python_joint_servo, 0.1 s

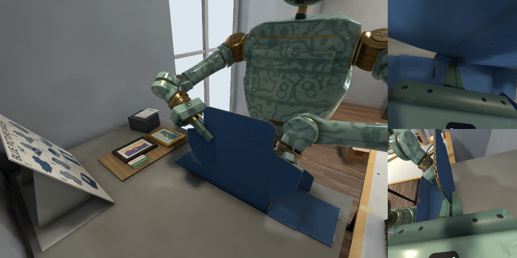R joints 61 36 -48 91 124 -82 -26, 525 -78 192, 4 82 -58, 100 -4 1, 3. L joints 65 36 -81 109 61 -76 94, 505 76 48, 47 -28 -84, -15 -96 24, 0. Torso joints 348. Base. Camera 915 194 474, -67 -57 -48, -62 78 -5
right.servo_j([1.062, 0.631, -0.840, 1.593, 2.173, -1.429, -0.451])
right.gripper.move(0.003)
left.servo_j([1.136, 0.623, -1.417, 1.908, 1.062, -1.328, 1.638])
left.gripper.move(0.000)
torso.move(0.348)
base.move(0.000, 0.000, 0.000)

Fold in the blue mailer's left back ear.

right.servo_j([1.063, 0.626, -0.844, 1.581, 2.188, -1.440, -0.456])
right.gripper.move(0.000)
left.servo_j([1.186, 0.695, -1.414, 1.948, 1.256, -1.342, 1.593])
